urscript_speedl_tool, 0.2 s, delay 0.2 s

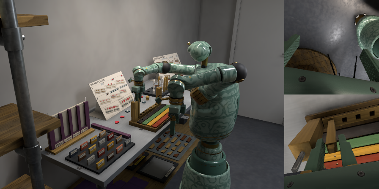R -24 670 1669, -1 100 1, 52 0 85, 26. L 159 564 1078, 0 100 -1, 29 1 96, 110. Base. Camera 839, 0 35 94, 100 0 0

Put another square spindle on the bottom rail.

speedl(in_tool([0.012, 0.071, -0.142, 0.00, 0.00, 0.24]), a=5) # right
rq_move(195) # right
speedl(in_tool([0.000, 0.000, 0.000, 0.00, 0.00, 0.00]), a=5) # left
rq_move(0) # left
set_base([0.000, 0.000, 0.00])
